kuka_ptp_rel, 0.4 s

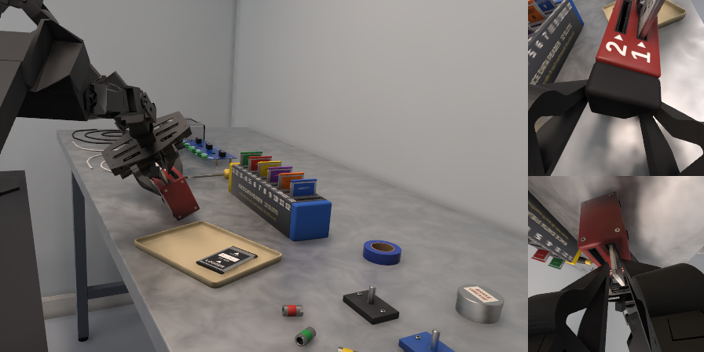R joints 63 49 49 -11 37 -27, 399 152 95, 42 59 -69, -88 7 -48, 15. L joints 14 18 123 88 45 18, 437 226 41, 24 -79 -56, -90 4 -44, 48. Camera 158 -710 326, 45 85 -25, 89 -45 6

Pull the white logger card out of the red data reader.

R: PTP_REL {A1 0.06, A2 1.52, A3 -2.57, A4 0.04, A5 1.10, A6 -0.19}
R: GRIP(0.0)
L: PTP_REL {A1 -0.39, A2 0.04, A3 -0.06, A4 -0.02, A5 0.00, A6 0.10}
L: GRIP(37.9)
